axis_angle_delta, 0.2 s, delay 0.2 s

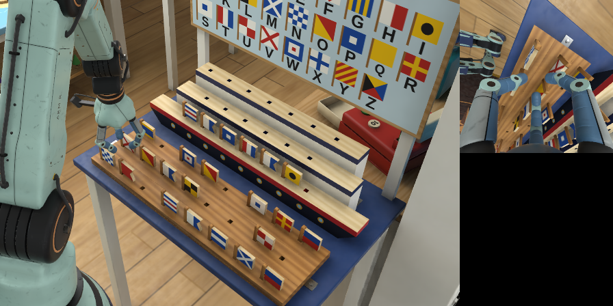R 311 222 855, 8 4 -100, 100 0 8, 35, tips 0 -25 146, 22 13 146, -22 13 146. Base. Camera -236 -592 1733, 55 47 -69, 67 -74 2

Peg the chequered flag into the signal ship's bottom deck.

position: -1.7 2.9 -0.9; rotation: 0.98 -0.18 -0.03 0.6; gripper: 3.5; thumb: 0.0 0.0 0.0; index: 0.0 0.0 0.0; middle: 0.0 0.0 0.0
base: 0.0 0.0 0.0
